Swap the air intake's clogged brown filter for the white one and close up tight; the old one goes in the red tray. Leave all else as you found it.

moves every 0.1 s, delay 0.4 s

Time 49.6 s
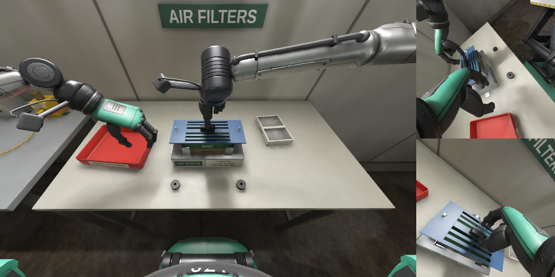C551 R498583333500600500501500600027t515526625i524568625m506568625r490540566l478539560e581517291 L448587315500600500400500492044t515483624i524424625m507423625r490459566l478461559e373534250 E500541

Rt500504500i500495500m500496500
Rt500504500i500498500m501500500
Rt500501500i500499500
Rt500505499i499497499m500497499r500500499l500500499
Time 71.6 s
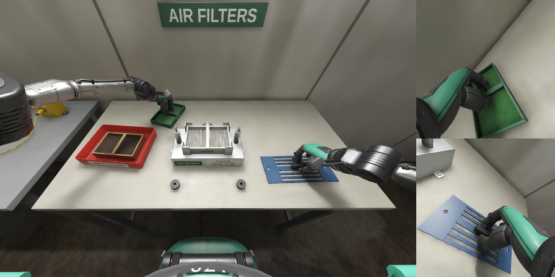C551 R582619313500600500498500600013t515533624i523561625m506562625r490540566l479539559e626544219 L450620389500600500466500406012t515466624i524440625m506439625r490460566l478461559e412539294 E500541

Rt501510496i499496498m500497498r500500497l500500497 Lr500500497l500500498
Rt501512495i499494497m499495497 L500497499r500500497l500500498
Rt501511496i499494498r500500497l501500497 L501485498500502500500
Rt501512496i499493498m500494498r500500497 L504470495500504500500r500499497l500499498
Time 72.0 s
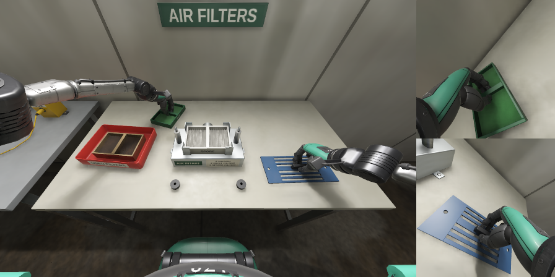C551 R582619313500600500498500600010t515534625i524559626m506559625r490540566l479539560e626544219 L450620389500600500466500406007t515464623i524441625m506441624r490460562l479460556e412539294 E500541

Rm500495498l501501498 L514456485500509500500e486475491
Rr500500497l500500498 L523449474500516500500e483471488
Rl500500498 L531450465500522500500i499506498r500499499l500499499
Rr499500497l500500498 L535455460499525500500
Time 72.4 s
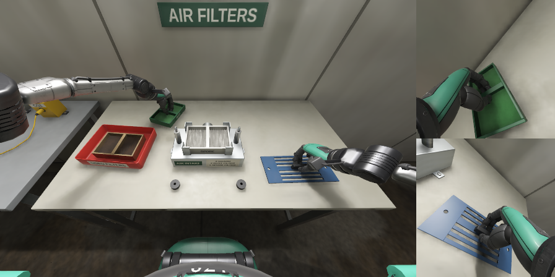C551 R582619312500600500498500600008t515536624i524558625m506559624r491540563l479539556e626544219 L450616389500600500465500406007t515464623i524441625m506440624r490460559l479460553e411537293 E500541

L539461457499528500500
L541465455499529500500t501490497r499499499
Rr500501499l500501499 L542470452499530500500e496494496
L543474451499532500500e500493498
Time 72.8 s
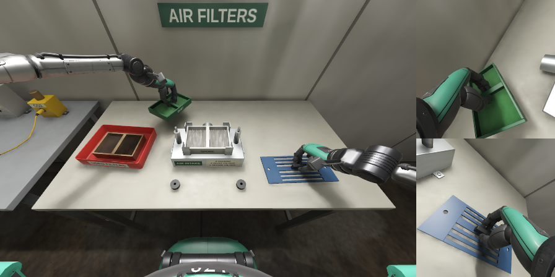C551 R582619313500600500498500600007t515536624i524558625m506558624r491540559l479540554e626544219 L460597378500600501443500418007t515464623i524441625m506440624r490459557l478459552e404527289 E500541

L545481450499533499500
Rr500501499l500501499 L546489450499533499500
L542505453499530500500
L537520459499527500500e513511511
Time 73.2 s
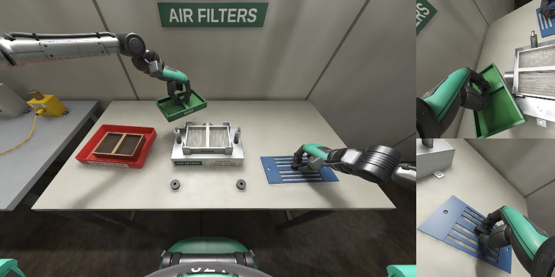C551 R582619313500600500498500600007t515536624i524558625m506558624r490540558l479540552e626544219 L476583359499600501415500447007t515464623i524441625m506440624r490458556l478458551e400523285 E500541

Rr500502499 L524528473499518500500e512512510
L512527487499509499500e506513506
L504517496e501508502
hold
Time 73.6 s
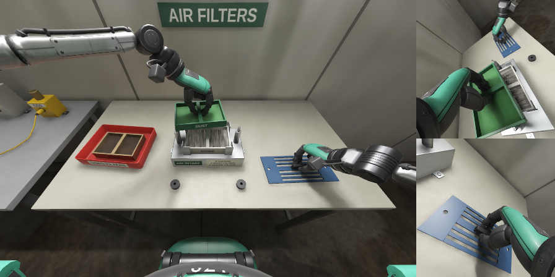C551 R582619313500600500498500600007t515536624i524558625m506558624r490541557l478542551e626544219 L494581339499600501401499488007t515463623i524441625m506440624r490458556l478458551e403524287 E500541

hold
hold
hold
L499500500
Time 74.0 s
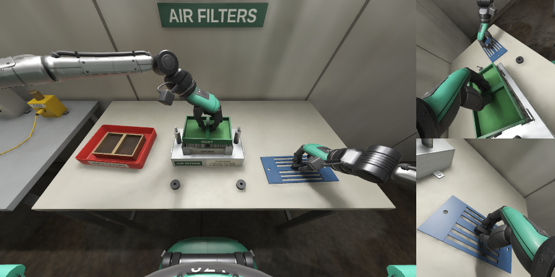C551 R582619313500600500498500600007t515536624i524558625m506558624r490543556l478542551e626544219 L499590334500600500400500501007t515464623i524441625m506440624r490458556l478458551e406529290 E500541

hold
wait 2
L499500499500499500500
L499502499500498499500
L499506499500498499500
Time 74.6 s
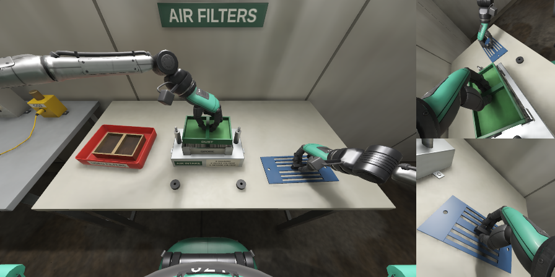C551 R582619313500600500498500600007t515536624i524558625m506558624r490543556l478542551e626544219 L499591334500600500400500501007t515463623i524441625m506440624r490458556l478458551e406529290 E500541

L500510499
L500512499
L500511500
L500506500
hold
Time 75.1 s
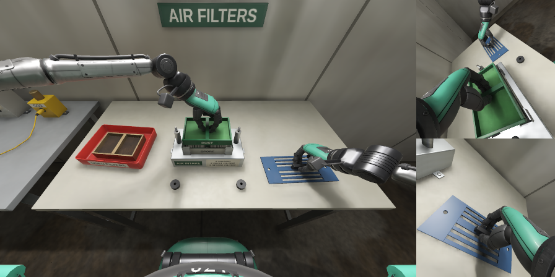C551 R582619313500600500498500600007t515536624i524558625m506558624r490543556l478542551e626544219 L499592334501600500400501498007t515464623i524441625m506440624r490458556l478458551e405529290 E500541

hold
L500500500t501493498i499505499m500504499
R500497500 L500500500500499500500t500498500i500502500m500501500
R499484500 Lt500501500i500499500m500499500
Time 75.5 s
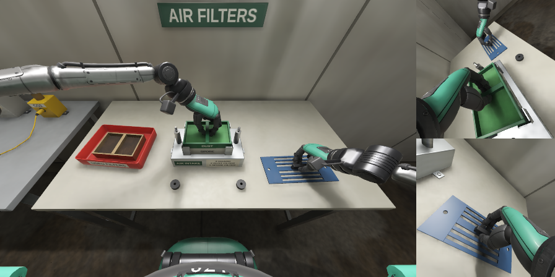C551 R582619313500600500498500600007t515536624i524558625m506558624r490543556l478542551e626544219 L499596334501600500400501498007t515463623i524441625m506440624r490458556l478458551e406531290 E500541

R498468500 Lt500501500i500498500m500498500
R493451501 Lt500501500i500498500m500498500
R486439503e500501500 L499498499t500502500i500497500m500497500
R475436506e502498517 L499488499t500506500i500495500m500495500r500501501l500501501
R465440508500501500500 L497477496t500503500i500498500m500499500r500501504l500502504
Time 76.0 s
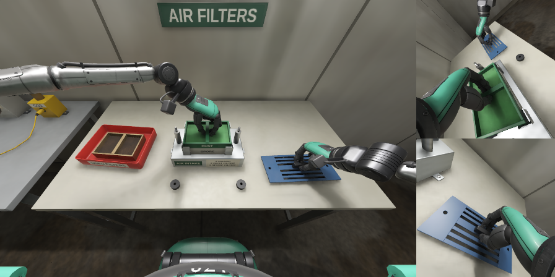C551 R581615313500600500498500600007t515536624i524558625m506558624r490543556l478542551e626544218 L499596334501600500400501498010t515465624i524440625m507439625r490458556l478458551e405531290 E500541

R454450511 L487476482t500508500i500494500m500495500l500501503
R446460513 L475483467500499500500t500512500i500489500m500490500r500501507l501502503e469486475
R438471514 L465496455500498500500t500513500i500488500m500488500l501501504e461492466
R434480515500501500500 L461509450500497501500r500501505
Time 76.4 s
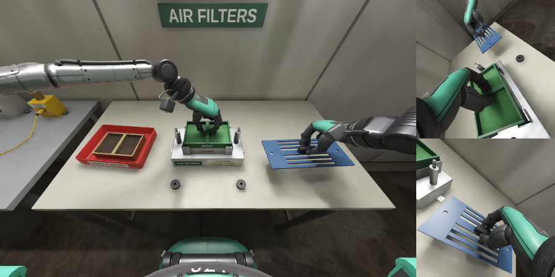C551 R574592314500600500498500600007t515536624i524558625m506559624r490543556l478542551e626544219 L498593334501600500400501498018t515469624i524436625m507435625r490458557l478459552e405531290 E500541

R433489516e468469572 L462523449500497501500r500500502l500499503
R433495516e459470567 L465531452l501500502
R433501516e452477562 L470540459499498500500
R433505515500500500500e446485557 L476545467
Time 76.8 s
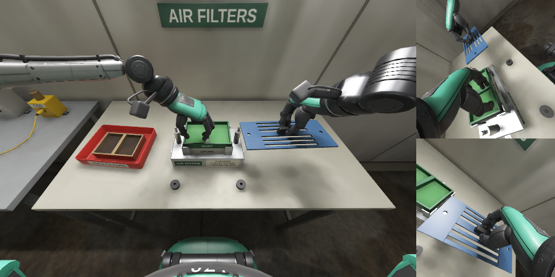C551 R551577320500600500499500600007t515536624i524558625m506559624r490543556l478542551e624534243 L487588320501600500400501496041t515481624i524425625m507425625r490460564l478461557e394526281 E500541

R435510515500501500500e444492550 L485542479
R439512515e444495541 L493532490
R451512512 L498517497
R466509508 L500506499
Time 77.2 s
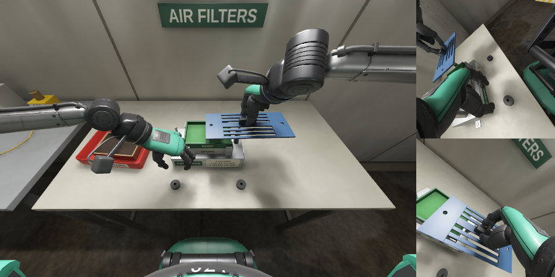C551 R524576327500600500500500600007t515536624i524558625m506559624r490543556l478542551e608522272 L473602301500600501400501492045t515483624i524423625m507423625r490460566l479461559e379532263 E500541

R483503504
R495500501
hold
hold
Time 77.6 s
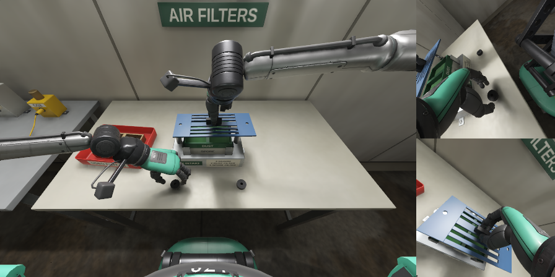C551 R501581332501600499501501600007t515536624i524558625m506559625r490543556l478542551e586520289 L471613297500600500400500492045t515484624i524423625m507423625r490460566l479461559e377537259 E500541

hold
hold
R499504500
R499509500
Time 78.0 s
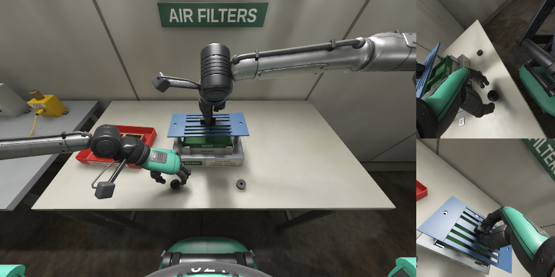C551 R498581333500600500501500600007t515536624i524558625m506559625r490543556l478542551e581520292 L470613297500600500400500492045t515484624i524423625m507423625r490460566l479461559e377537260 E500541

R500513500500501501500
R500513501
R500513500500500500500
R500511500
R500506499
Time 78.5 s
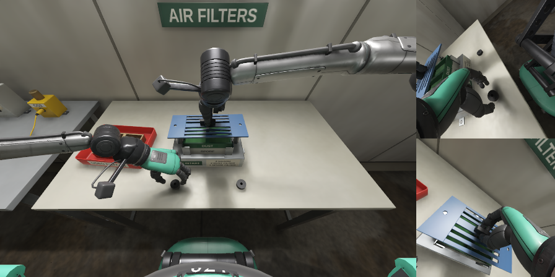C551 R498584333500600500501500600007t515536624i524558625m506559625r490543556l478542551e581522292 L471613297500600500400500492045t515484624i524423625m507423625r490460566l479461559e377537260 E500541

hold
hold
hold
R500501500t501506498i499496499m500498499
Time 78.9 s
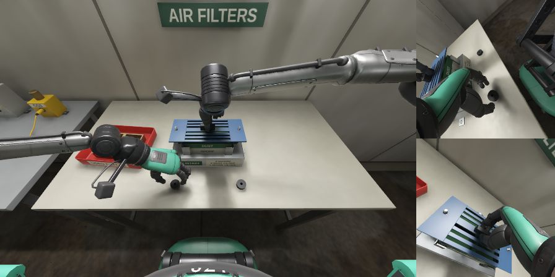C551 R498589333500600500502500600007t515536624i524558625m506559624r490543556l478542551e581524293 L471613297500600500400500492045t515484624i524423625m507423625r490460566l479461559e377537260 E500541

Rt501500500i500500501m500499500
Rt500499500i500501500m500501500
Rt500499500i500502500m500502500
Rt500498500i500502499m500503500
R500498500t500498500i500503500m500503500
R501488499500499500500t500494500i500507500m500506500r500500503l500499501e502490497
R502478498500497500500r500499504l501498505
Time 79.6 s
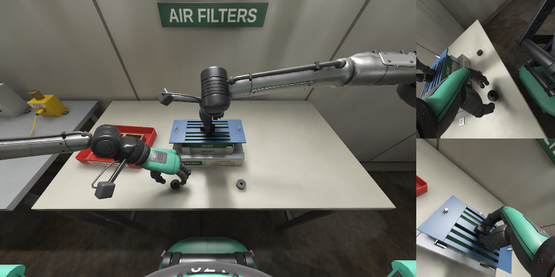C551 R498590333500600500502500600010t515534624i524559626m506559625r490543556l478542551e581525293 L471613297500600500400500492045t515484624i524423625m507423625r490460566l479461559e377537260 E500541

R508476490500488500500t500496500r500498507l500499504
R515481480500478500500t500497500i500502500m500502501l500499503
R522490472500469500500t500493501i500507500m500507501r499500503l500500502
R525498468500464500500t500489500i500510500m500511500r500500502e550508466
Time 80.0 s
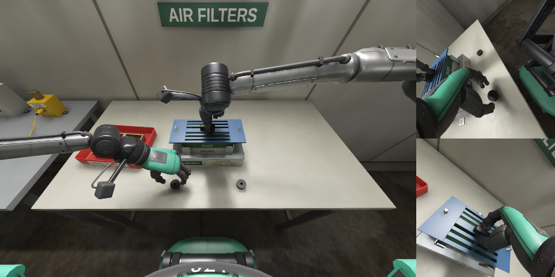C551 R498587333500600500500500600020t515530624i524564625m506565624r490543558l478541552e581523292 L471613297500600500400500492045t515484624i524423625m507423625r490460566l479461559e377537260 E500541

R526506467500462500500t500491500m500509500r500500502l500500502e550513461
R526511467500461500500e544515459
R526517467499461500500r500499501l500500502
R525521467499462500500r500499501
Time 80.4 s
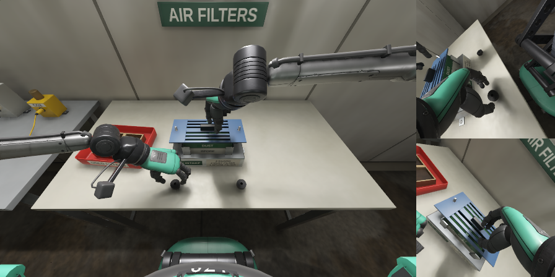C551 R504580324500600500467500594032t515523624i524571625m506571625r490541563l478540556e594522285 L471613297500600500400500492045t515484624i524423625m507423625r490460566l479461559e377537260 E500541

R525529467499462500500l501500501
R525537468500463500500
R522545473500468500500
R517549479499475500500
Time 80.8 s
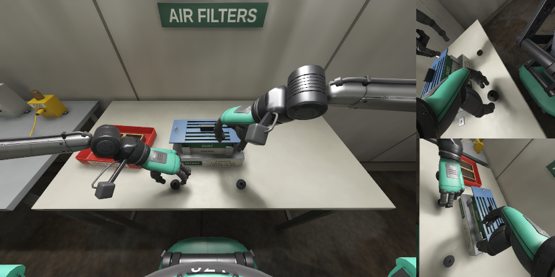C551 R515586311500600500422500563046t515517624i524577625m506577625r490540565l478540558e612528268 L471613297500600500400500492045t515484624i524423625m507423625r490460566l479461559e377537260 E500541

R510543487499485500500
R505532494500493500500e497506504
R501517498500497499500
hold
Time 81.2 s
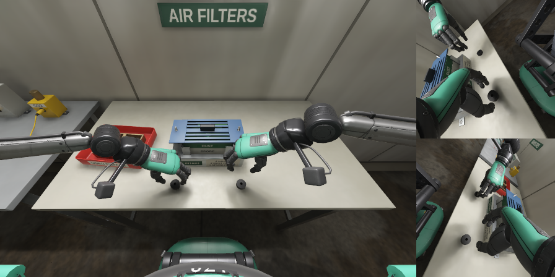C551 R524602299500600501402500519046t515516624i524577625m506577625r490540566l479540559e620537256 L470613297500600500400500492045t515484624i524423625m507423625r490460566l479461559e377537260 E500541

R500500500500500500500
hold
hold
R500509500t500503500i500497500m500497500 L500509500t500497500i500503500m500502500
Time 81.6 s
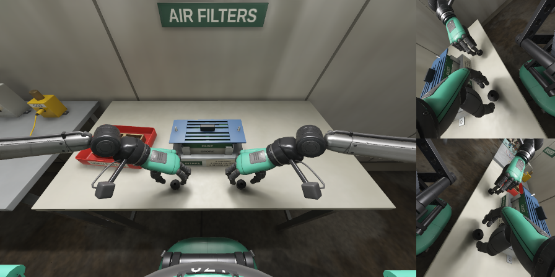C551 R526613296500600500400500509046t515516624i524577625m506577625r490540566l479540559e620540256 L471613297500600500400500492045t515484624i524423625m507423625r490460566l479461559e377537260 E500541

R500517501i500498500m500498500 L500517500i500502500m500501500
R500520501t501509499i500496499m500496499r500501498l500500499 L500520501t501491500i500504500m500504500r500500498l500499498
R500516501t500504500i500496500m500496500r500501500l500499501 L500516501t500497500i500504500r500500501l500499500
R500509499t500507500i500491500m500491500r500500501 L500509500t500493500i500506500m500509500r500500501l500500501
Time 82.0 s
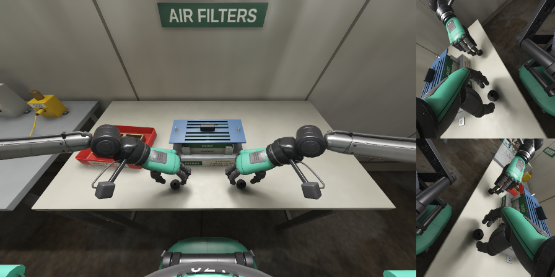C551 R526613296500600500400500509046t515516624i524577625m506577625r490540566l479540559e620540256 L471614297500600500400500492045t515483624i524423625m507423625r490460566l479461559e377537260 E500541

Rt500502501i500497501m500496501l500500501 L500503499t500498500i500505500m500504500
Rt500503500i500496500m500495500 Lt500497500i500505500m500504500
R500500500t500499500i500499500m500499500 Lt500497500i500504500m500504500
Rt500506499i500496499m500496499r500500499l500500499 Lt500500501i500501500
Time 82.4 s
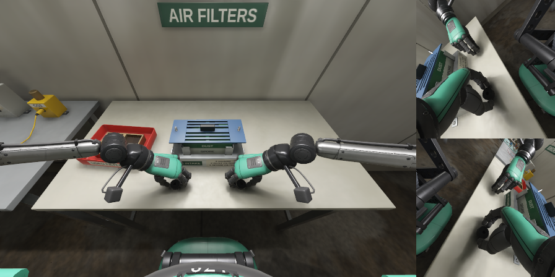C551 R526621296500600500400500509034t515523624i524572625m506572625r490541565l479539559e619542258 L471621297500600500400500492034t515477624i524428625m507427625r490460566l479460559e378539262 E500541

Rt501513497i499493498m500494498r500500497l501500497 Lt500496499i500502499m500501499r500500499l500500499
Rt501517496i499492498m500492497 Lt501491498i499504499m499501499r500500497l500500497
Ri499492498r500500497l501500497 Lt501488497i499505499m499503499l501500497
R500497500t501516496i499491498m500492497r500500497l501500497 L500497500m500504499r500500497
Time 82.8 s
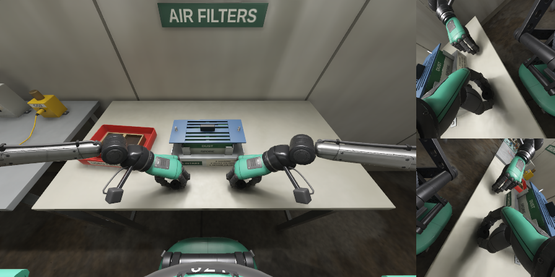C551 R526621296500600500400500509028t515524624i524568625m506567625r490540566l479539560e619543258 L471621297500600500400500492027t515475624i524433626m507433625r490460566l479461560e378539262 E500541

R500485500500499500500r500500497 L500485500t501489497i499507498m500506498r500500497l501499497
R500470502500497500500r500500497l500500498 L500470502500499500500i499508498
R499455508500490500500r500500497l500500498 L500454508500496500500t501489497r500500497l500500498e495486490
R499446514500481500500 L500444515500491500500t501488497r500500497l500500498e496482491
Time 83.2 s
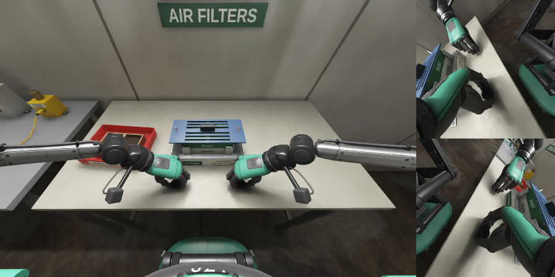C551 R526621296500600500400500509024t515527624i524566625m506566625r490540563l479539556e619543258 L471621297500600500400500492025t515473624i524433625m506433625r490460564l479461557e378539262 E500541

R499447522500471499500t502516495r499501498l500501498 L500445524500481501500t501486496i499508498m500506498
R498455527499464499500e478486537 L500454529499470501500t501484496i499509498m500507498r500499497l500499498
R497464529499461500500e471487542 L501466530500463500500l500499498
R497472529499461500500t502516496r500501499l500501499e466490542 L500476526501460500500
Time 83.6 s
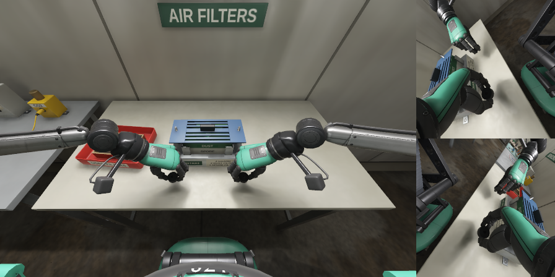C551 R526607299500600500400500499024t515527624i524566625m507566625r491540559l479539553e619540258 L471607300500600501401500488024t515473624i524433625m506433625r490460560l479460554e376536260 E500541

R498478529500461500500e462493540 L500483522501460500500r500499499l500499499
R498482529500461500500e458494538 L501486520501460499500
R499487528500461500500r500501499l500501499e456494534 L501490519501460499500
R499490529500461499500 L500492518501459500500r499498499
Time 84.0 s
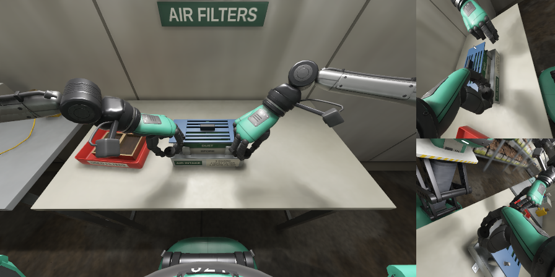C551 R526589309500600500413500451024t515527624i524566625m507566625r490541558l479540552e612534270 L471589311499600500415499448024t515473624i524434625m506433625r490459557l478459552e377529258 E500541

R498491529501461499500 L500492517501459500500
R498494527501462499500 L500494516501460500500
R499496522501469499500e461492515 L500495515501460500500
R500498517501477499500e470487509 L501495514500460500500
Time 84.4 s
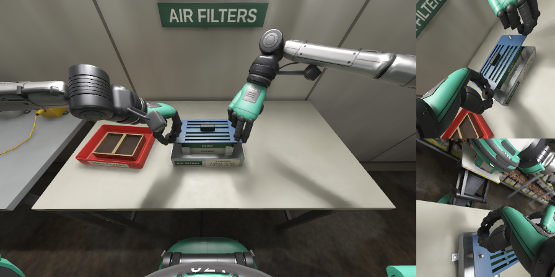C551 R525583321499600500453499412024t515527624i524566625m507566625r490542556l478542551e595532286 L471585319500600500456500410024t515473624i524434625m506433625r490458556l478458551e380524264 E500541

R501499510501488499500e483490504 L501496513500460500500
L501497512500460500500
L501497512500460500500e537495524
L500498512500461500500e535496520
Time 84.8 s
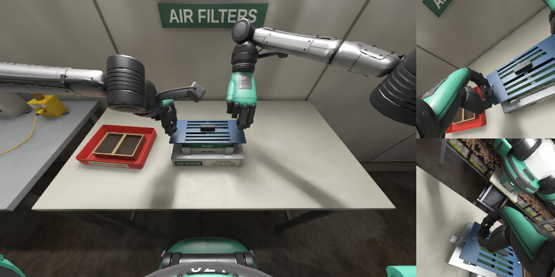C551 R525580331499600500500500400024t515527624i524566625m507566625r490542556l478542551e577531295 L471582326500600500513500401024t515473624i524434625m506433625r489457556l478458551e391518275 E500541

L500498510500467501500
L500499507500475501500e523496510
L500499504501486500500e514496505
L500499501e505497501
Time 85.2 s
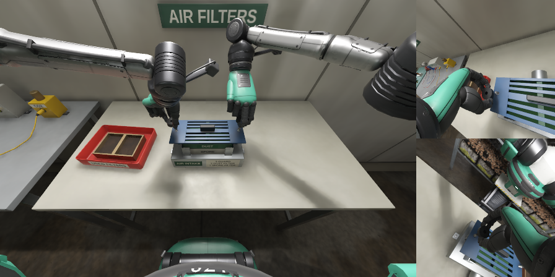C551 R525580333500600500507500400024t515527624i524566625m507566625r490542556l478542551e573528296 L471581332500600500565500424024t515473624i524434625m506433625r489457556l478458551e406515286 E500541

hold
hold
R500510501 L502506499
R500520501500499500500t503516496r500501500 L504512498
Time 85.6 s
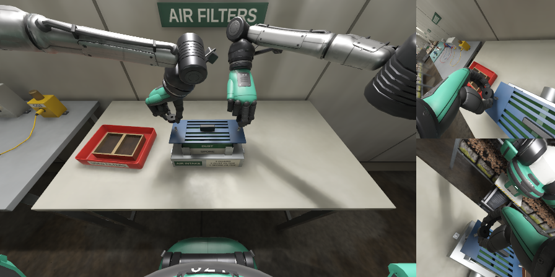C551 R525580333500600500506500400024t515527624i524566625m507566625r490542556l478542551e573528296 L471581334500600500585500447024t515473624i524434625m506433625r489457556l478458551e415513290 E500541

R500520500 L503515498
R500513500 L501513499
L500511500
L500508500
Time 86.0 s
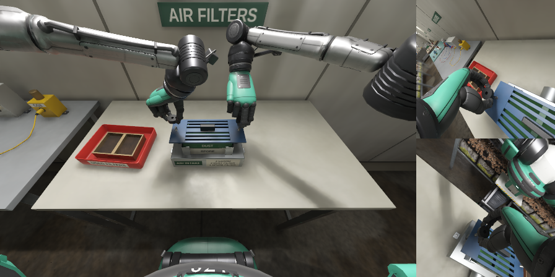C551 R525583333500600500506500400024t515527624i524566625m507566625r490542556l478542551e573529296 L472582334500600500585500447024t515473624i524434625m506433625r489457556l478458551e416513291 E500541

L500504500
hold
hold
hold
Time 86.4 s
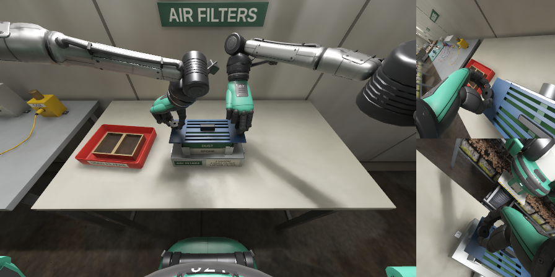C551 R525587333500600500507500400024t516527624i524566625m507566625r490543556l478542551e573532297 L473587334500600500585500447024t515473624i524434625m506433625r489457556l478458551e417516292 E500541

R501504499t501519494i498490497m499491497e500498500 L499503500t502481495i498511497m500509497
R501507499500504500500t501520494i498489497 L499506501500504500500t502481494
R501505500500524500500 L500506501499523500500t502480494i498512497m500510497e486498493
R501502500500545500500 L500503501499544500500t502479494e469495483
R501502500500557500500t503520494 L500501500499556500500m500509497
